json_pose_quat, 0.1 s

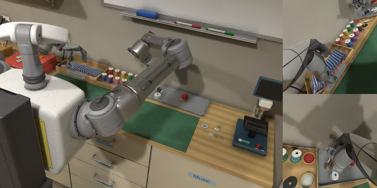R 761 -136 105, 7 2 -100, 88 -47 5, 35, tips 14 26 134, 25 77 136, 6 76 136, -11 77 131. L 656 288 118, 12 -6 -99, -88 46 -14, 77, tips 11 -4 134, 25 -97 135, 6 -98 135, -12 -98 131. Base. Camera -465 -562 851, 77 30 -56, 40 -91 7
{"right": {"position": [0.761, -0.136, 0.105], "rotation": [0.007, 0.856, 0.515, 0.035], "gripper": 0.035, "thumb": [0.014, 0.026, 0.134], "index": [0.025, 0.077, 0.136], "middle": [0.006, 0.076, 0.136], "ring": [-0.011, 0.077, 0.131]}, "left": {"position": [0.656, 0.288, 0.118], "rotation": [0.037, -0.515, 0.855, -0.060], "gripper": 0.077, "thumb": [0.011, -0.004, 0.134], "index": [0.025, -0.097, 0.135], "middle": [0.006, -0.098, 0.135], "ring": [-0.012, -0.098, 0.131]}, "base": [0.000, 0.000, 0.000]}

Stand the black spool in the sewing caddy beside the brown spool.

{"right": {"position": [0.762, -0.151, 0.100], "rotation": [0.051, 0.864, 0.501, -0.011], "gripper": 0.034, "thumb": [0.014, 0.025, 0.134]}, "left": {"thumb": [0.011, -0.005, 0.133], "ring": [-0.011, -0.098, 0.131]}}
